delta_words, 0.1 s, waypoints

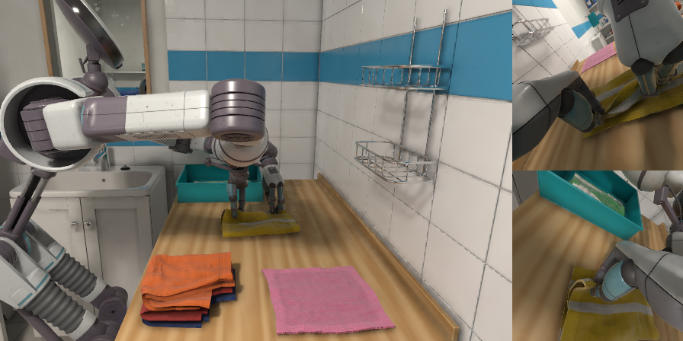R -71 496 1238, -2 98 -21, 15 21 97, 0, tips 21 41 154, 29 61 154, 6 62 155. L 72 499 1285, 6 98 -19, -33 20 92, 0, tips 20 -44 153, 30 -62 155, 6 -61 153. Base. Camera 543, 0 26 96, 100 -1 0

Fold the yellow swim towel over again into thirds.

R up 5 near 5 close 1t504532489i500483492m501491495 L up 10 near 10t504473490i499518491m500506497 B500500500
